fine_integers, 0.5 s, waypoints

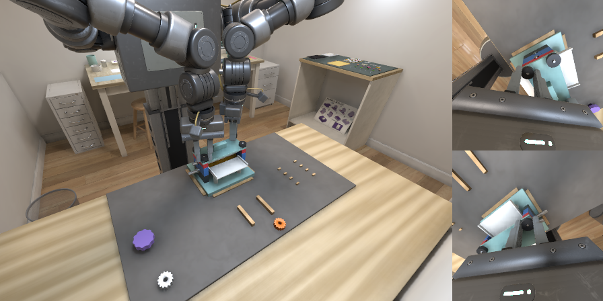R 439 -52 124, 1 0 -100, -33 -94 0, 23. L 380 85 125, 0 0 -100, 78 -63 0, 24. Base. Camera 880 -238 497, -69 41 -59, 50 87 1
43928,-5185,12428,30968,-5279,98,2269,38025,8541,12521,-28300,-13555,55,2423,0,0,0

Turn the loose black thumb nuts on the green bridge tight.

43915,-5138,12403,21692,-22784,13,0,38110,8526,12500,-30830,6052,46,0,2,0,3
